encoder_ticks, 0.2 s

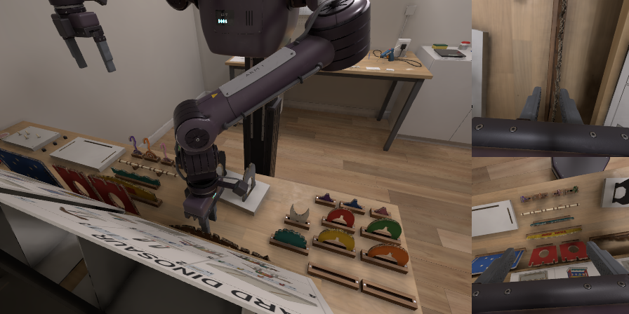R joints -17 133 24 119 -68 35 143, 413 -304 425, 0 0 -100, 0 100 0, 110. L joints 78 18 -107 66 -64 -6 54, 552 103 110, 7 0 -100, 99 8 7, 28. Torso joints 857. Base. Camera 798 323 586, -68 -36 -64, -43 90 -5
1850,3562,2323,3407,1278,2446,3671,110,2931,2248,835,2800,1317,1980,2662,28,857,0,0,2048

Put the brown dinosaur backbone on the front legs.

1852,3561,2323,3409,1277,2446,3671,110,2907,2228,826,2752,1342,1982,2638,28,857,0,0,2048
